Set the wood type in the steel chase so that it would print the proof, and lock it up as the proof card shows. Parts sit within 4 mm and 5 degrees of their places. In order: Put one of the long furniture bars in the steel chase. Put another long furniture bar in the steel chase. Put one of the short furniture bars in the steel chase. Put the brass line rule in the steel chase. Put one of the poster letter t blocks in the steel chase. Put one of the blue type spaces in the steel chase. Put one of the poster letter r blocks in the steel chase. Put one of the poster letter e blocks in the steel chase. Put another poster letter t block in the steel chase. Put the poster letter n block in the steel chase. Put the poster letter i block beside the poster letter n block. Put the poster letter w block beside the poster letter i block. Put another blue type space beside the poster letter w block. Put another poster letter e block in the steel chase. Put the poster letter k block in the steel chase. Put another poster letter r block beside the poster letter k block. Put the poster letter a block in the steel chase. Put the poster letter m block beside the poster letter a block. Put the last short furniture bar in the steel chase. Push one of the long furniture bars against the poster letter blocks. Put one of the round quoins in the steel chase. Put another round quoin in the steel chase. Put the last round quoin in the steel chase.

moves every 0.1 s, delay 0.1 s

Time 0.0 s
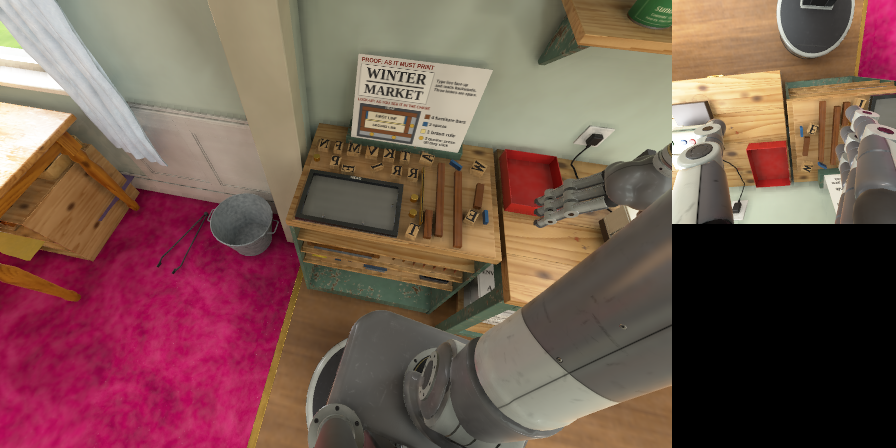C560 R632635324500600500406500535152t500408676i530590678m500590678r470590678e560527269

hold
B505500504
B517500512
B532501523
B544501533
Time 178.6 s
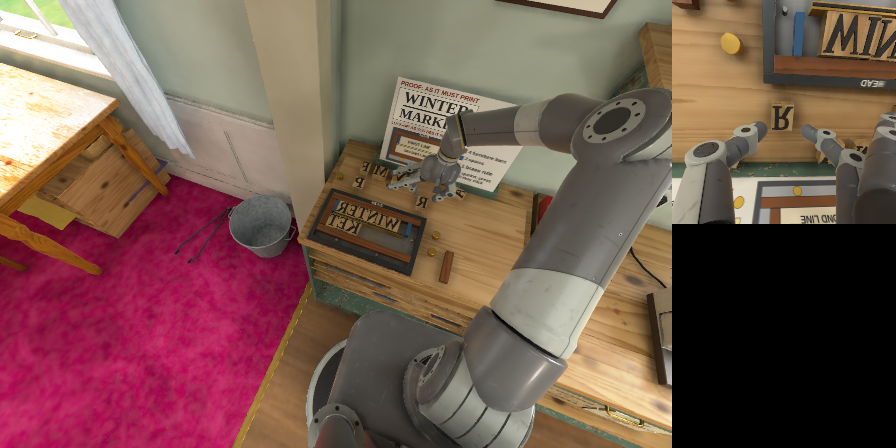C560 R573701390495600502408495538044t500465676i530622659m500533678r470625657e590569314

R500509500
R500518500
R500520501
R500518501
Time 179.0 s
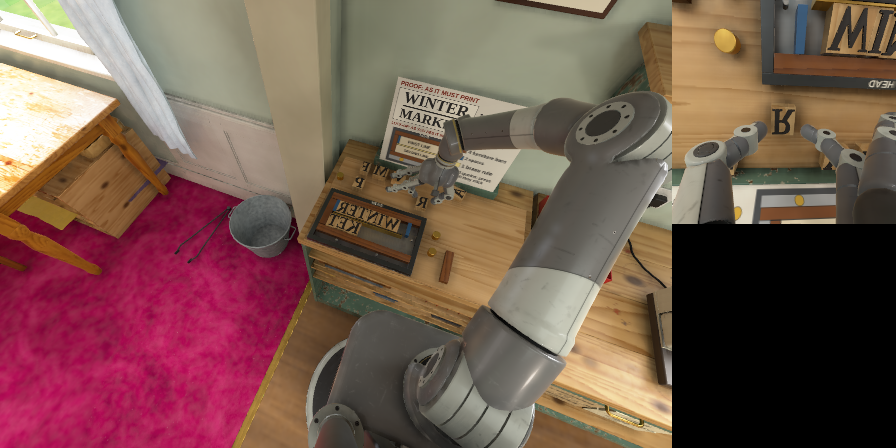C560 R573708390495600501408495538044t500465676i530622659m500533678r470625657e591572316

R500513500
R500509500i500502498m500499500
R500506500t500502500i500501499m500496499r500497502
R500504500i500502498m500497500r500501500
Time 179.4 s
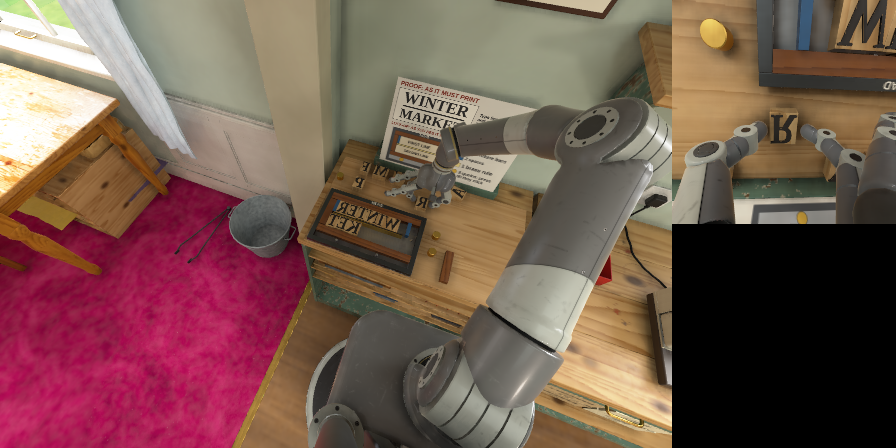C560 R573712390495600502408495538043t500465676i530622660m500532678r470624657e591575318

Ri500502498m500496499r500498502
Ri500504497m500499500r500502499
Rt500502499i500502498m500497499r500498502
Rt500503500i500504497m500497500r500501499
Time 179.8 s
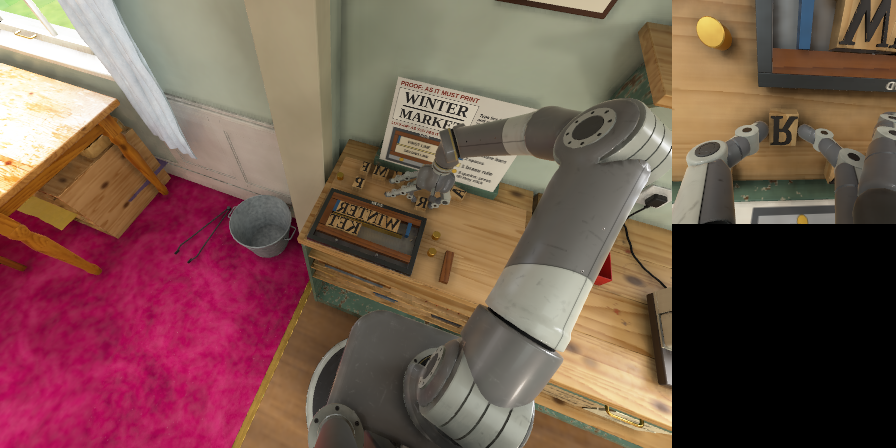C560 R573712391495600502408495538039t500467676i530623659m500529678r470624657e591575319

Rt500505500m500496500
Rm500496501
Rt500501500i500499501m500498500r500499500
Ri500498502m500498499r500496504
Ri500497502r500494505
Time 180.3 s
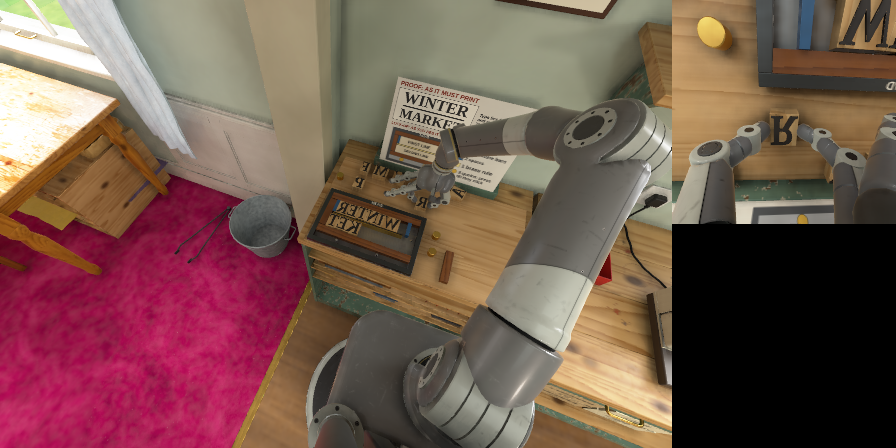C560 R573712391495600502408495538035t500469676i530624658m500528679r470623658e591575318

Rt500503499i500497503m500496499
Rr500497502
Ri500496503
Ri500497502
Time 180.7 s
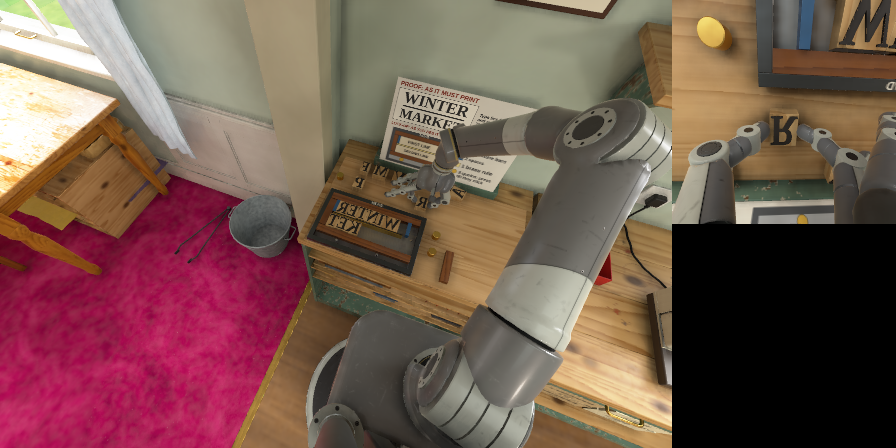C560 R573712391495600502408495538035t500469676i530619662m500527678r470614666e591575318

hold
R500497499i500498502e503499497
R500493499
R501488500
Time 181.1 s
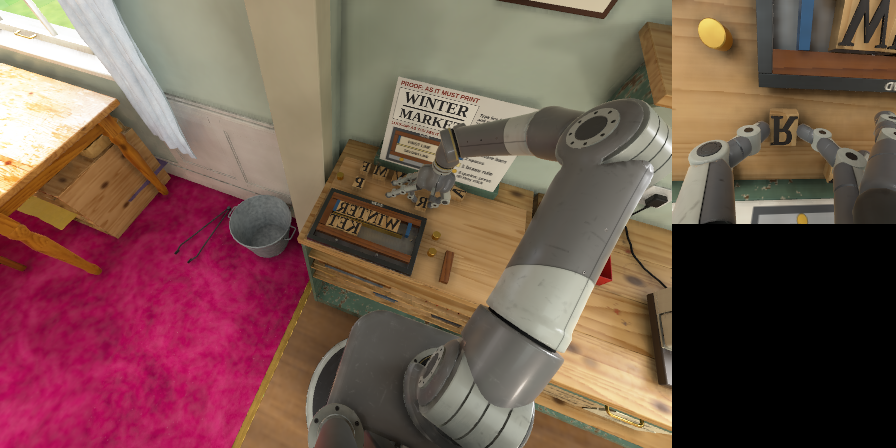C560 R573711390495600502408495538035t500469676i530617663m500527678r470614666e591575318

R500486501t500502500i500501499
R500485500
R498485499
R492486494
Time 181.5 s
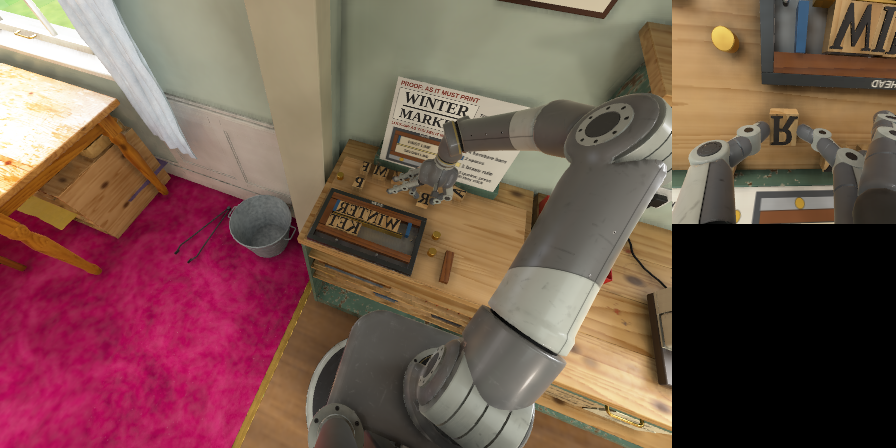C560 R573703390495600502408495538035t500469676i530618663m500527678r470614666e591571315

R482490487i500499501
R471491481
R463492475
R458494471i500501499
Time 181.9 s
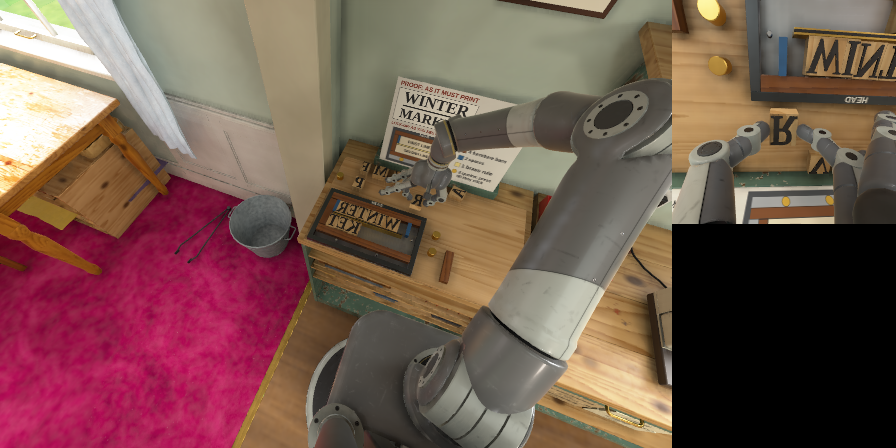C560 R561700382495600502408495538035t500469676i530617663m500527678r470614666e585563312

R457496470
R457498470
R457501470i500499500
R458503471e480491501
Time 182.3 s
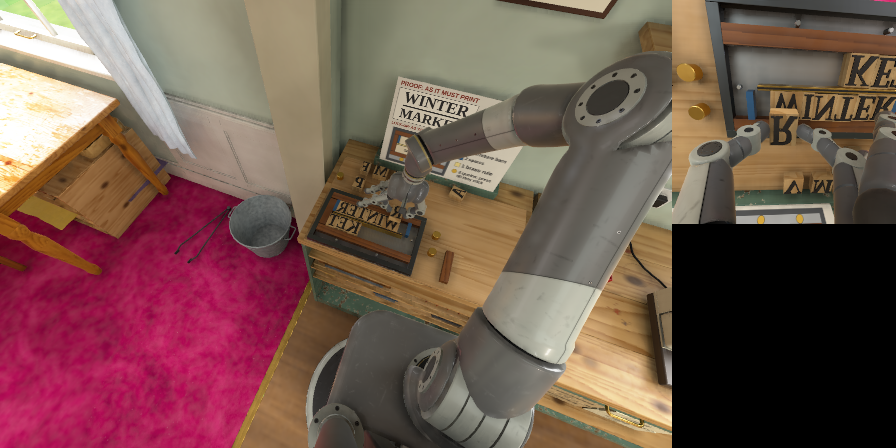C560 R542699369495600502408495538035t500469676i530618663m500527678r470614666e575555311

R461505473i500497502
R470507479
R478507485
R488504492
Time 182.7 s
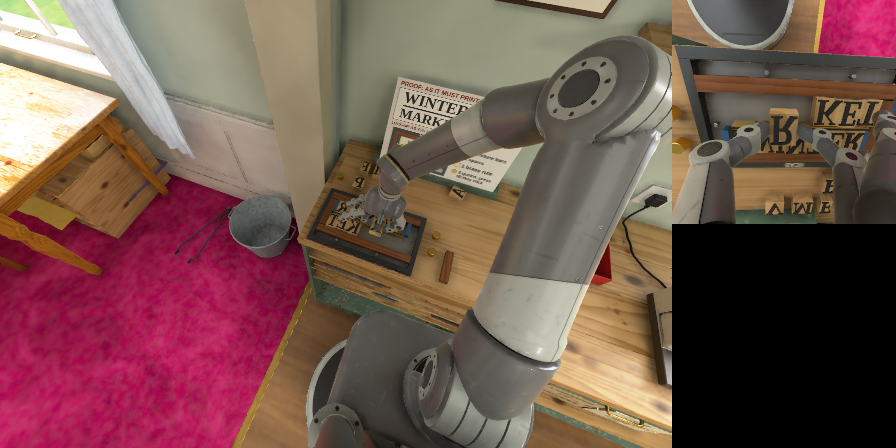C560 R527702359495600502408495538035t500469676i530615664m500527678r470614666e567553312

hold
hold
hold
R500504500500499500500
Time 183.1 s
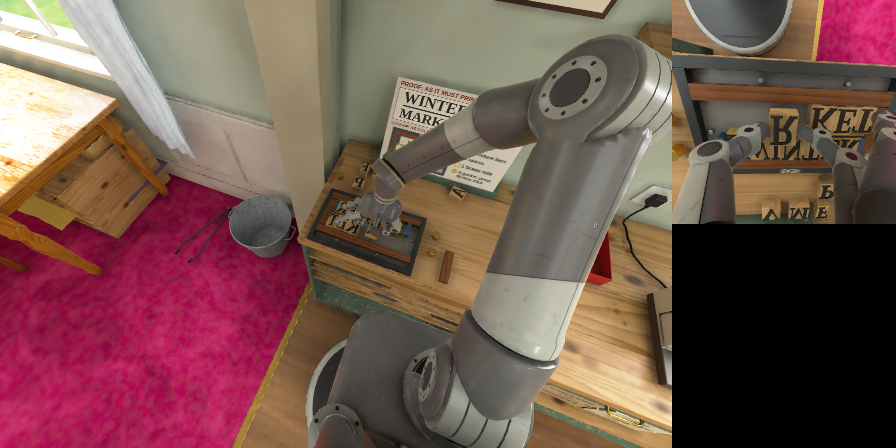C560 R527703359495600502408495538035t500469676i530615664m500527678r470614666e566553313

R500507499
R500510500
R500511500
R501511500
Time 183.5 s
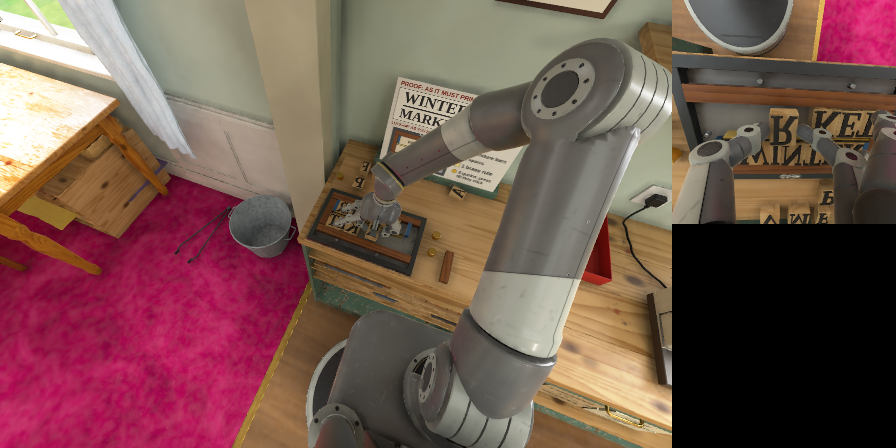C560 R527707359495600502407495537035t500469676i530615664m500527678r470614666e566555315

R501511501
R500510500
R500507500m500497499r500505497
R500503500t500501500m500499500r500502499
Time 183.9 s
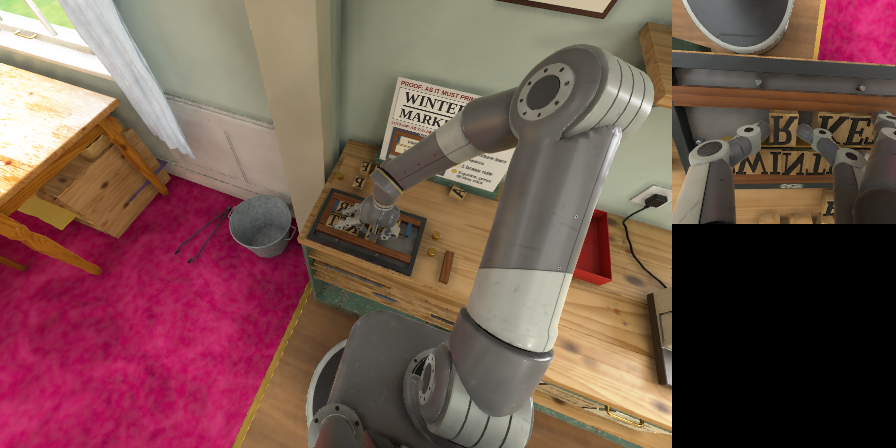C560 R528711359495600502407495537035t500469676i530615664m500527678r470616665e565558318

Rt500499500m500501500r500499500
Rt500497500m500502500r500498502
Rt500496500m500504500r500497502
Rt500496500m500504500r500497503
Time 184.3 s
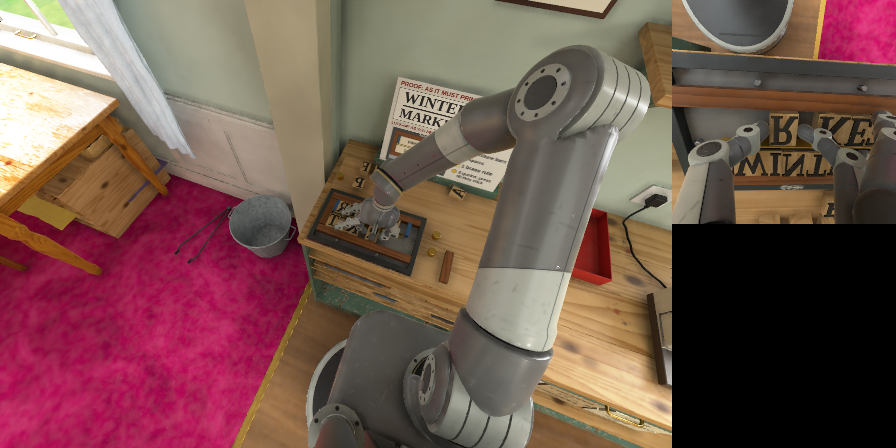C560 R527711359495600502407495537038t500467676i530615664m500528678r470614666e564558318

Rr500497502
Rt500499500m500505500
R500500500500500501500
R501498500502500507500m500505501
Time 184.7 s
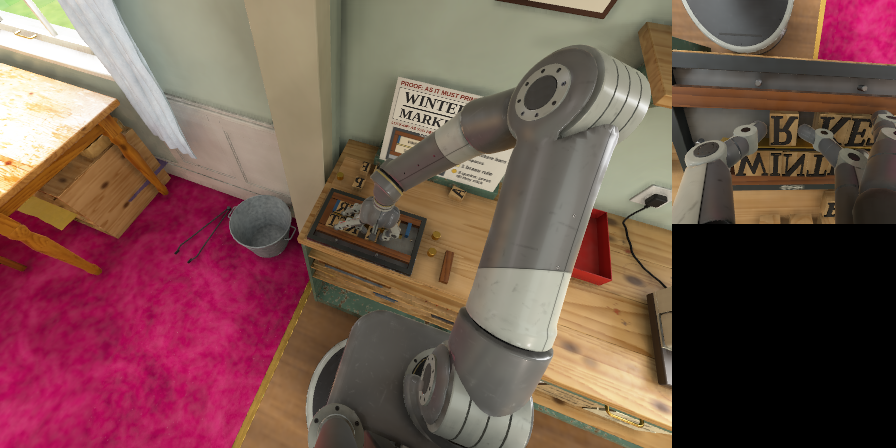C560 R528711359495600502407494537042t500465676i530615664m500530677r470611668e565558318

R502496499505500512500m500505501
R504496498506500515500
R503496499506500515500i500504497m500501500r500506496
R496497502504500509500i500507495m500499500r500511492
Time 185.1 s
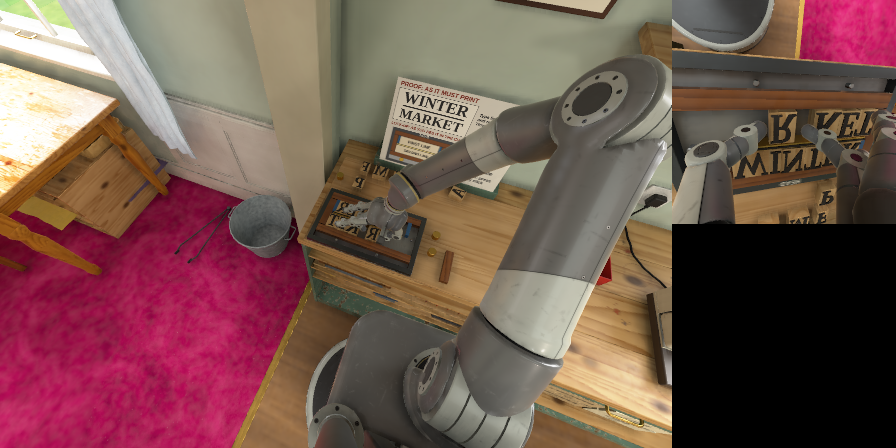C560 R528709359475596510411473536046t500465676i530616664m500534678r470612667e582560312

R489499505i500508494r500511491
R484500505r500507494
R486500505i500502498
R492500503r500504496
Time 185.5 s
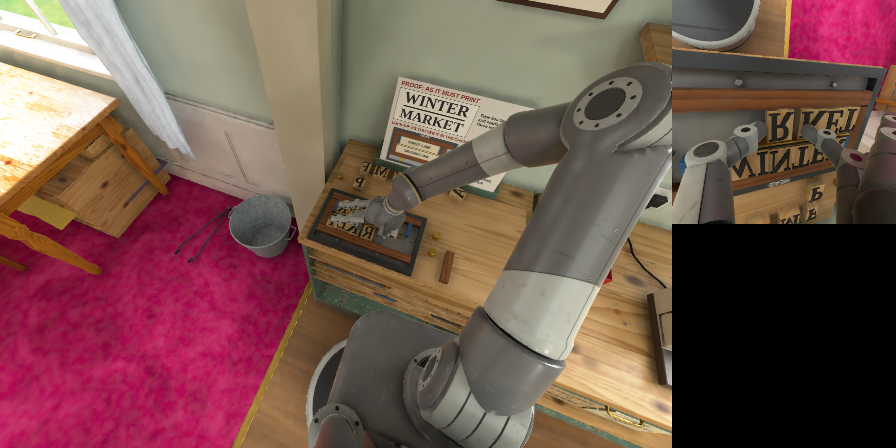C560 R522709361473596511411471535045t500465676i530623659m500533678r470621660e580561314

R496500502i500501499r500503497
Ri500503497
R499500500r500504496
hold
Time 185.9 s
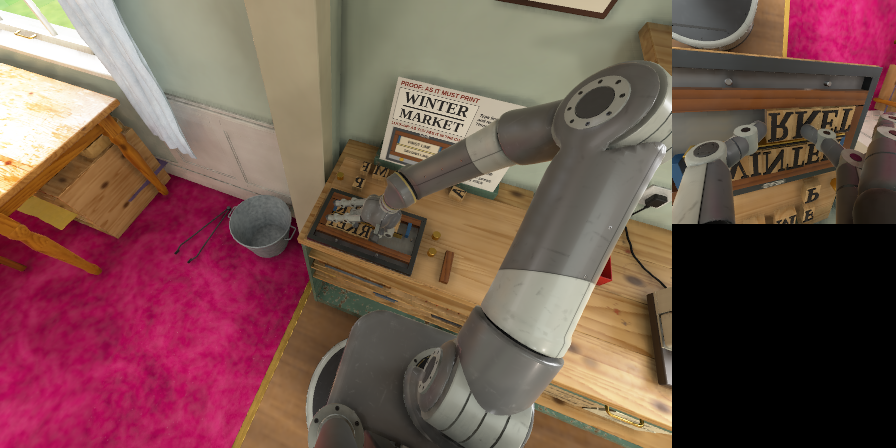C560 R521709362473596511411471535045t500464676i530622660m500533678r470620661e579561315

hold
R501495499
R503489499
R502485499
